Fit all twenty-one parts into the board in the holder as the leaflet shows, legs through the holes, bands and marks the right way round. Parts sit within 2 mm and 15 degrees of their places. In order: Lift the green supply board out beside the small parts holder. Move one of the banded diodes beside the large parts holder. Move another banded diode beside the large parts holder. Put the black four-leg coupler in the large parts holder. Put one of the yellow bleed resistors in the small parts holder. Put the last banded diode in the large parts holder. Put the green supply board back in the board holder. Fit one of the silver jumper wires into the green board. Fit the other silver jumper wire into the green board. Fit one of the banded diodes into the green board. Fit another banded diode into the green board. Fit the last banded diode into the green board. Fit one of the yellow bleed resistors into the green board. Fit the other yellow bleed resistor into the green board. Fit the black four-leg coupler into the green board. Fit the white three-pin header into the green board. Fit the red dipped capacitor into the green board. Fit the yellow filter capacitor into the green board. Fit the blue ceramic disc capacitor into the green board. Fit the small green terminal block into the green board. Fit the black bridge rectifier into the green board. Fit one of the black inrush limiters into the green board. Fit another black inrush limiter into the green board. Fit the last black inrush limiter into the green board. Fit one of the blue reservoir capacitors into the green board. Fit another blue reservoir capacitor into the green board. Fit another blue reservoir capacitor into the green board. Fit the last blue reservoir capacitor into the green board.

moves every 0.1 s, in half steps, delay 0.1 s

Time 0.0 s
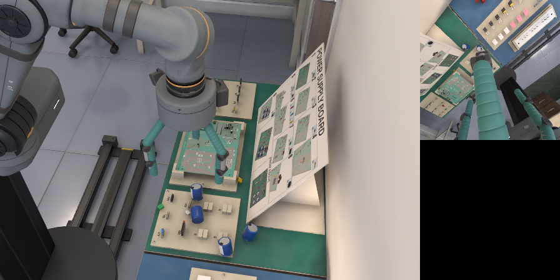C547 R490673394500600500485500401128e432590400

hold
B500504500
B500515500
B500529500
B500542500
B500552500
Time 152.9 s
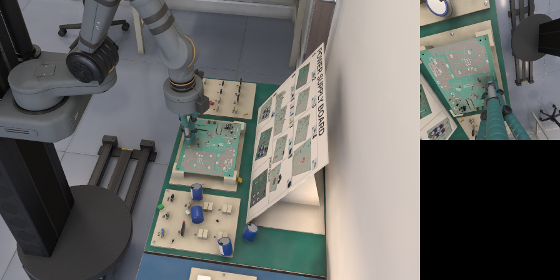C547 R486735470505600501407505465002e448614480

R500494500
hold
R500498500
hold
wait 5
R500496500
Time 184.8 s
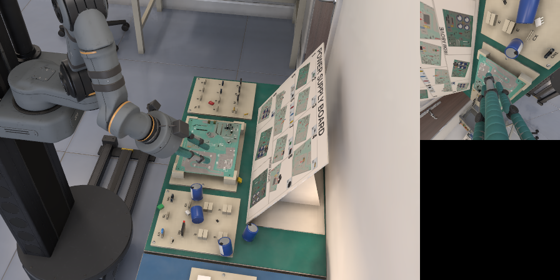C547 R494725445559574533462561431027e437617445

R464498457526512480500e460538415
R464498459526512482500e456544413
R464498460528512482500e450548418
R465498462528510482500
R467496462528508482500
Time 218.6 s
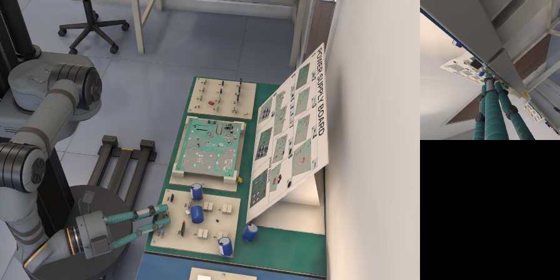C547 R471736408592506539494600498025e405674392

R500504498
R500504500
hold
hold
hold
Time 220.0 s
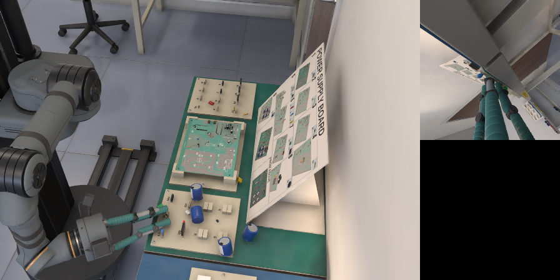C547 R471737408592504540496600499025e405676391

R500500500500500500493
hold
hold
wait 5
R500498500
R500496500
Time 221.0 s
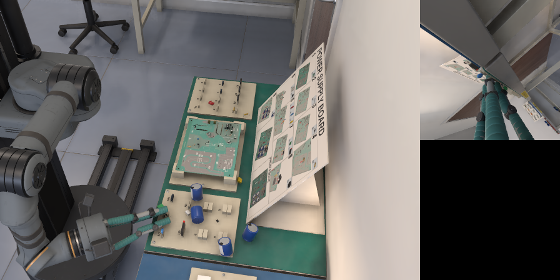C547 R471737408592504540496600499020e405676391

R500496500
R500494500
R500492500
R500492500
R500484500
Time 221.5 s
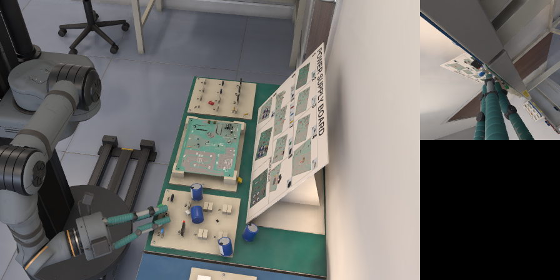C547 R471736408592504540496600499020e405675392

R500474500501500504500
R503464506501500510500
R508460511500500516500
R515466520499502524500
R520476530498502531500
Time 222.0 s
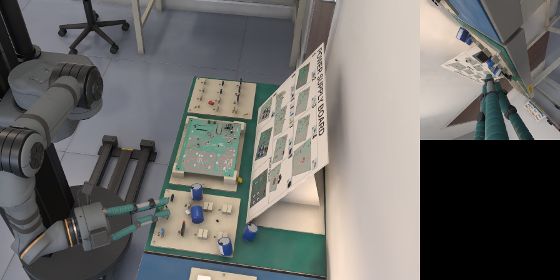C547 R472728409591511539489599499020e407663396

R527488537498502533500
R532498542499502534500
R535504548499502534500
R537504549497504535500
R537504551497506537500
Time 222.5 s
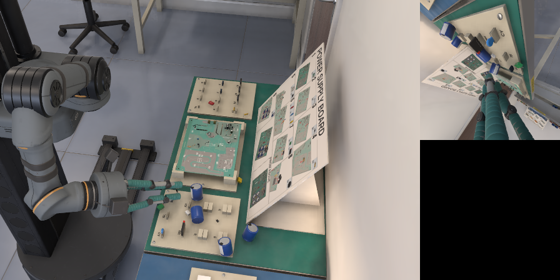C547 R480725420584540536458591497020e418640414

R538504553497506537500
R540504553497506535500
R540502553497508535500
R538502553495510535500
R538504553495510537500
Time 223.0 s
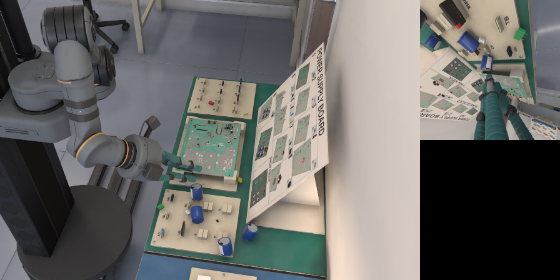C547 R490727434567568529430571498020e433624441

R538504553495510535500
R539502551495510535500
R537502551495512535500
R535502552492512533500
R535500550492512533500
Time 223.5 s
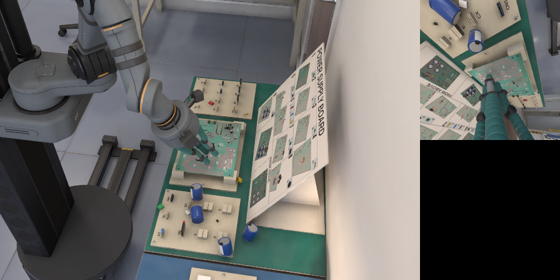C547 R500728449542589519410543501020e444617465

R533500546492514531500
R530502540490514530500
R525502537490512530500
R520502530491512525500
R515502522493510521500
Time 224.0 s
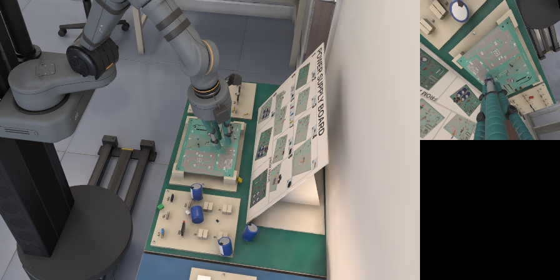C547 R508728462515599507401515508020e455619478

R510500515493508519500
R508502511492508515500
R503510506495506511500
R500516502499502506500
R500518500
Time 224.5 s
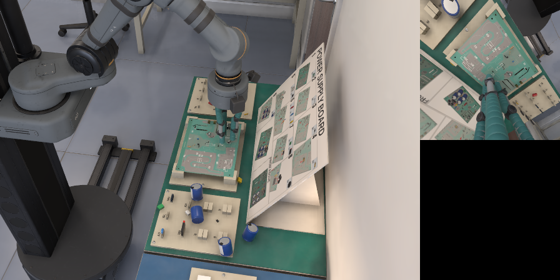C547 R511729466499600499401499515020e463624482

R500516500
R498510500
hold
hold
hold
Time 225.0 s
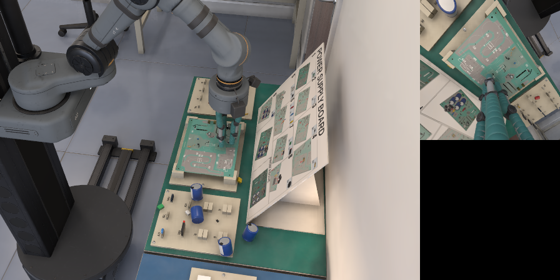C547 R511732466498600499401498515020e465626482

hold
R500502500498500500500
R500504500496500501500
R500504500
R500504500
hold
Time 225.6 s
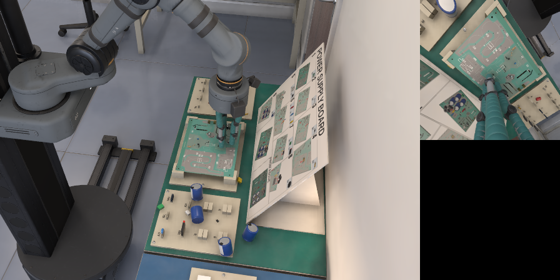C547 R511733466498600498401498515020e465626483

hold
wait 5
R502502500500500498500
R502504500498500498500
hold
R498502500
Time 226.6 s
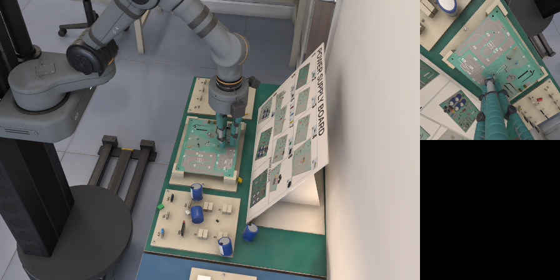C547 R511733466499600497401499515020e465626483

R498502498
R500504498
R500500500
hold
hold
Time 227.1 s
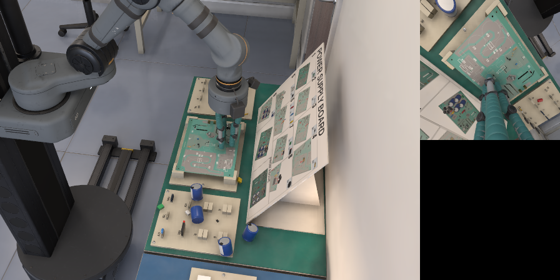C547 R511734466499600497401499515020e466626483

hold
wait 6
R500502500
hold
R500504500
hold
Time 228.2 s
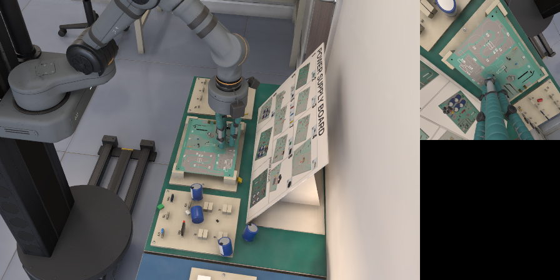C547 R511734466499600497401499515020e466626483

hold
hold
hold
hold
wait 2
R500500500500500498504
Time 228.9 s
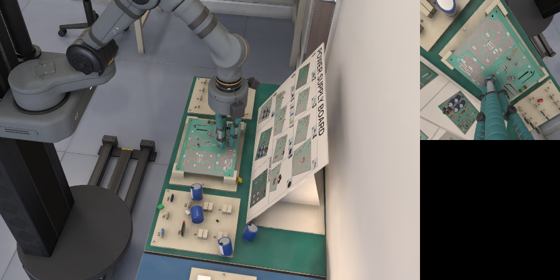C547 R511734466499600497401499515020e466626483

hold
R500498500
hold
hold
hold
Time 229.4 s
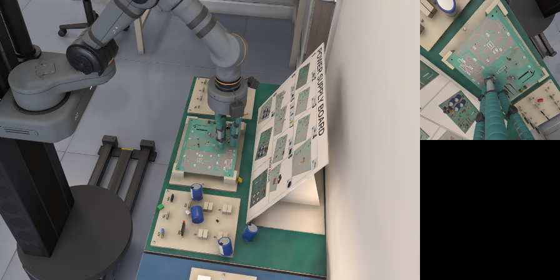C547 R511734466500600497401500515024e465626483

R500498500
R500496500
R500492500
R500490500
R500486500
R503484504500504500500
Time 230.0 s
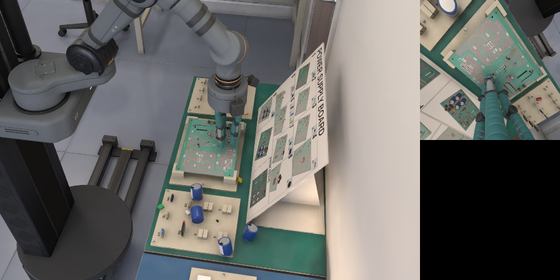C547 R511732466500600497401500515024e464625483

R508484513500510500500
R512488527502516500500
R518494546502522500500
R526498559502526500492
R532500570502528500500
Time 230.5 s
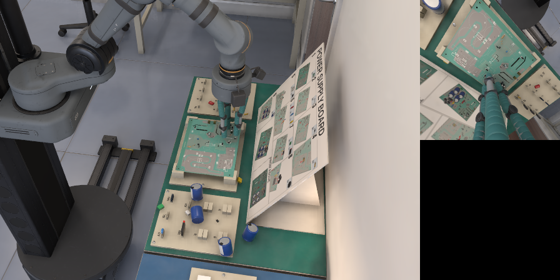C547 R514729474499600498404500529024e464625487

R533500576502528498500
R532500574502528498500
R530500569502526500500
R526502557502524498500
R523506549502522498500
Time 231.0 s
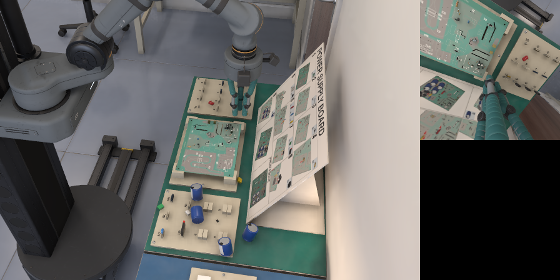C547 R522729493499600499415500553016e469629497

R518510540502518498500
R512518529502514500500
R508524515502510500500
R505526507502508500500
R502522502
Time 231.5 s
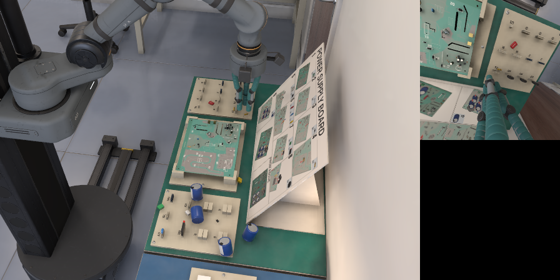C547 R526734502500600500424500565016e473633502

R500516500
hold
hold
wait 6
R500502498
R500504498498502500500
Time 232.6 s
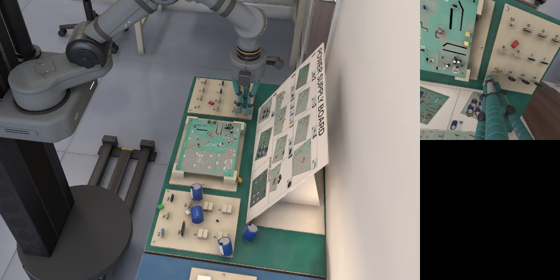C547 R526736502500600500425500566016e474634502

R500508498
R502510500
R500510500
R500510500
R500510500
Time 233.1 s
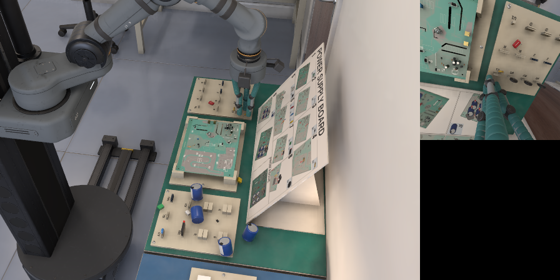C547 R526738502500600500425500567016e474635503

R500510500
R500508500
hold
R500500500
hold
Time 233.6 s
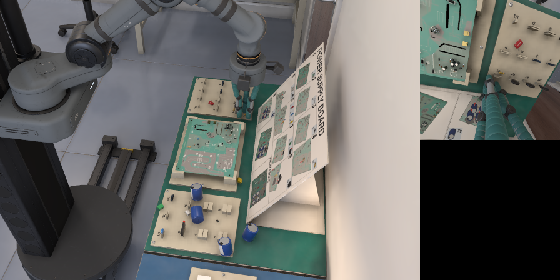C547 R526740501500600500425500567016e475636503

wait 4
R500500500502500500500
R500502500504500497500
hold
hold
hold
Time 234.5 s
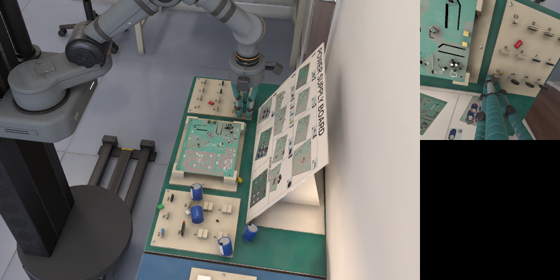C547 R526740502501600501425500567016e474636502

R500502500500500500484
hold
R502502500
hold
hold
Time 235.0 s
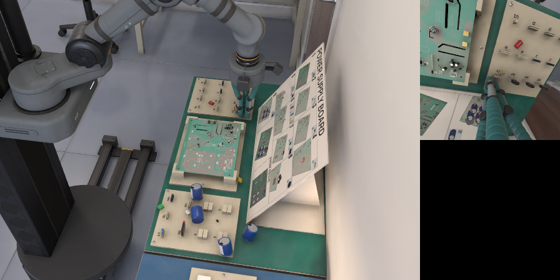C547 R526740501501600501425500567007e475636502

hold
hold
hold
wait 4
R500498500
hold
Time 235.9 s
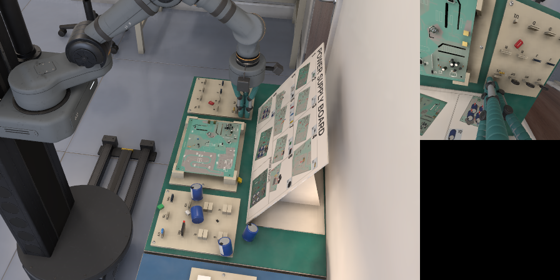C547 R526740501501600501425500567006e475636502

R500496500
R500494500
R500492500
R500490500
R500484500
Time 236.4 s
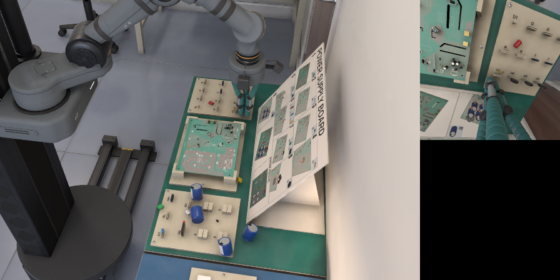C547 R526739501501600501425500567006e474635502

R498474498
R495460493500502500500
R490450483500506500500
R473456463500510502500
R455470440500512502500
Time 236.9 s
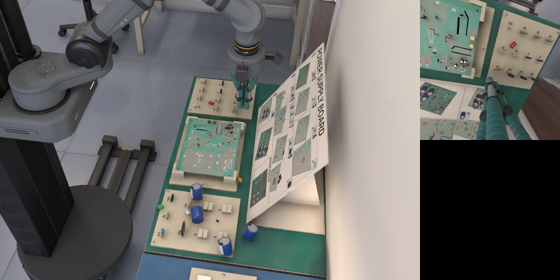C547 R524729499501600501428500569006e470631501

R447486422500512500500
R442496415500514500500
R438500414500514500500
R437500412500512500500
R437500412500512502500
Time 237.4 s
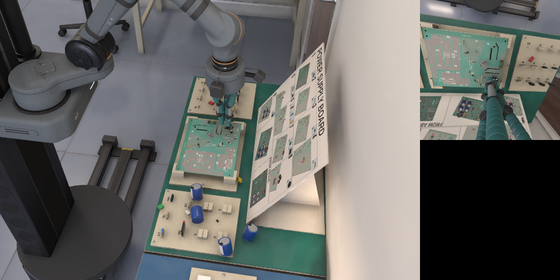C547 R509726476503600502437500577006e459622491

R437500412498512502500
R440500413498512500500
R438500414498514500500
R440500413500514502500
R440500413500512502500
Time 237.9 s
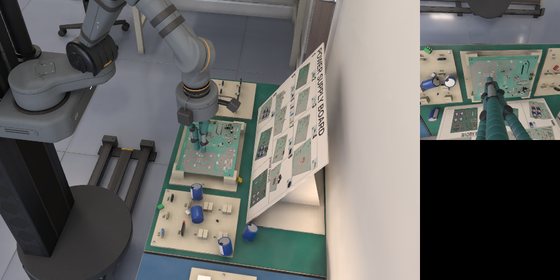C547 R492726452503600501447501585006e451618479

R442500419498512500500
R447500424498512500500
R452502432500510500500
R460508441500510500500
R470522456498510500500
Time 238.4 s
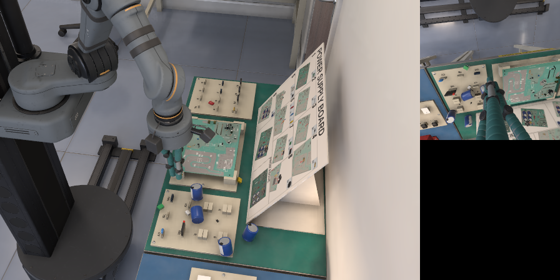C547 R478726430504600501456500590006e445618467

R478532471498508500500
R487536482
R497534492500502500500
R500526498500502500500
R500516500
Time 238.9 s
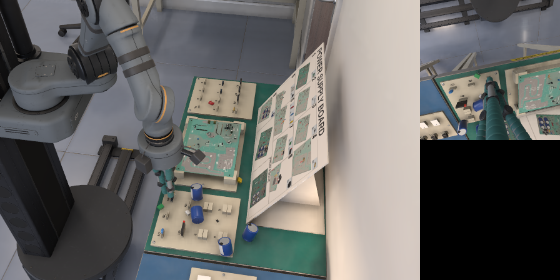C547 R474735424504600501461500592006e446620459

R500508500
hold
hold
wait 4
R500502500500502500500
R500504500500504500500
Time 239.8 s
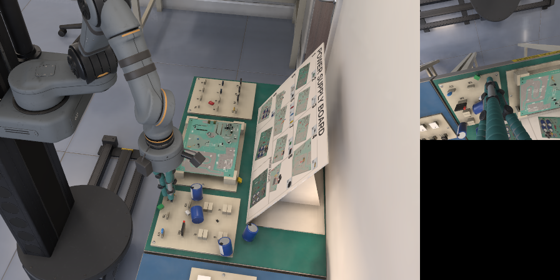C547 R474736424504600501461501592006e447621458

R500504500500504500500
hold
hold
hold
R500500500500500500510
R500500500500500500507
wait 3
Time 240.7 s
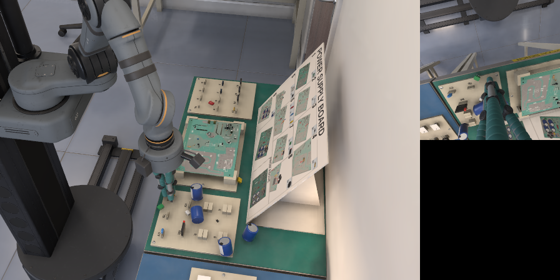C547 R474737424504600501463501593006e447622458

hold
hold
hold
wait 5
R500500498
hold
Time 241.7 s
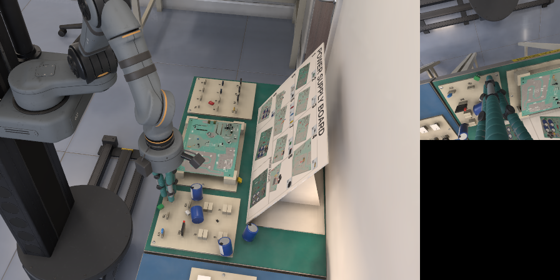C547 R474737424504600501463501593013e447622458

R500500498
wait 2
R500498500
R500496500
R500492500
R500490500
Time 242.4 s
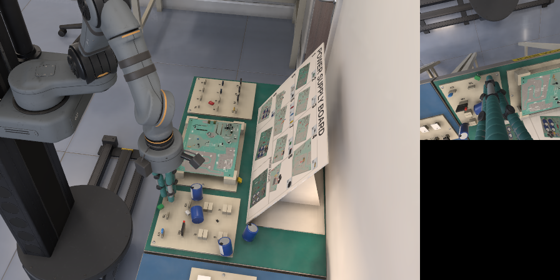C547 R474737424504600501463501593013e447622458

R500484500500498500500
R500480500498494500500
R500478500498488500500
R500478500496482501519
R500478498494476503500
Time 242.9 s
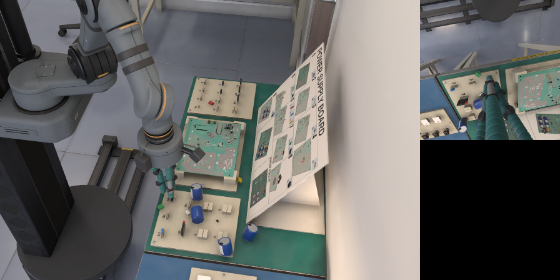C547 R474732424504600500459502591013e445620460

R500480500494472503500
R502482498492468503500
R500486498493466505500
R502490500493464505500
R502494500493464505500
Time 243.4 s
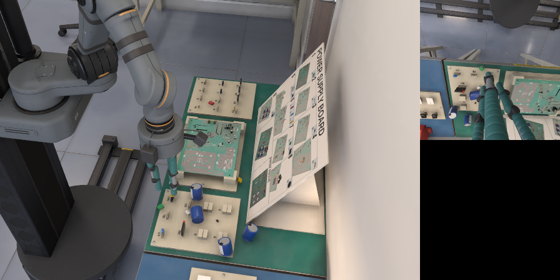C547 R474727423502600494435506576032e444617465

R502496498493466505500
R502496498493466505500
R502498500493464507500
R502500500493466507500
R502500498493466507500
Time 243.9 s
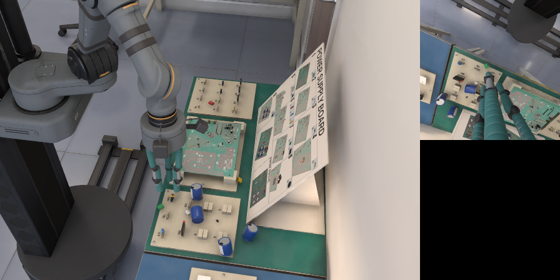C547 R475726423500599487413506549032e444616468

R502500498493466509500
R502500498493466509500
R502500498493466509500
R502500498493466509500
R502502500495466509500
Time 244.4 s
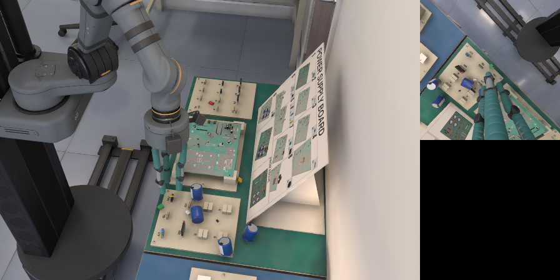C547 R475726422498598480402501517032e444616470

R502502500495466511500
R502502498493466511500
R502504498493468511500
R502506500495472509500
R500506500497476508500
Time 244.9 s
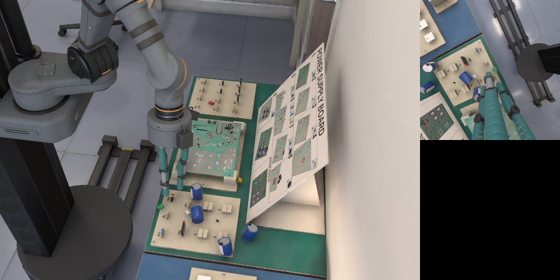C547 R476726422496596474401492485032e445616471

R500508500497478508500
R500512498497482506500
R500518498497486505500
R500524500498492502500
R500530502
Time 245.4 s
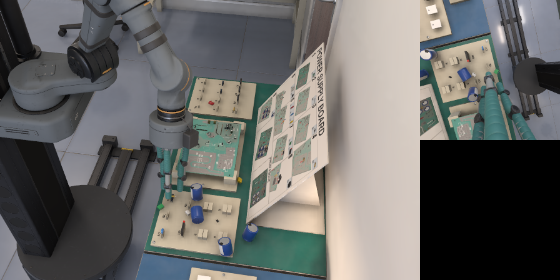C547 R476729422495595470407485466032e447617471

R500526500
R500518500
R500508500
hold
hold
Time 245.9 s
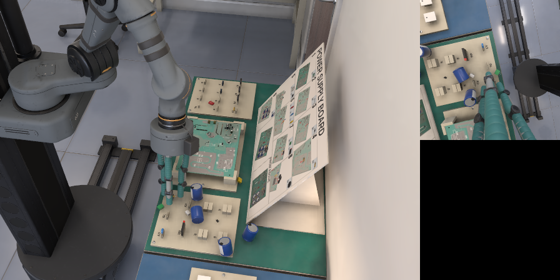C547 R476735422495595470407485466032e450619469

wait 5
R498500498
R498502498
R500504498500502502500
R500506500
R502506500500500500500
hold
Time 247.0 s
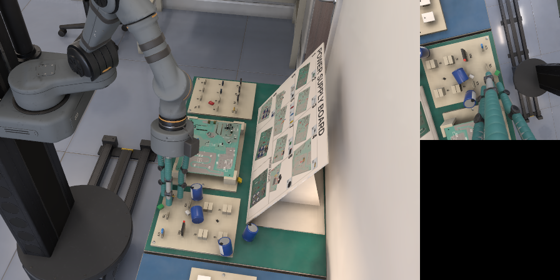C547 R476736422494595470407484466032e451620469

hold
hold
hold
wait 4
R498500500502500502500
hold
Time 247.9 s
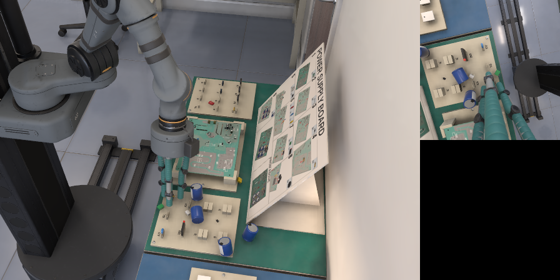C547 R476736422495595470407484466032e451620469

hold
hold
R500500500500500502492
hold
hold
hold
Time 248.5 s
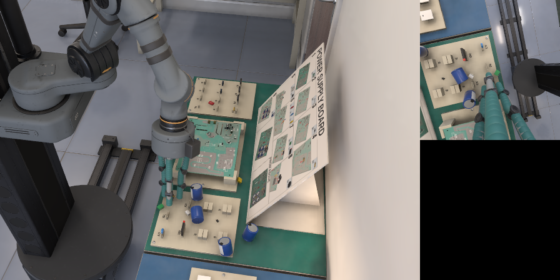C547 R476736422493595471408483466026e452620468

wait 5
R500498500
R500494500
R500494500
R500494500
R502492500
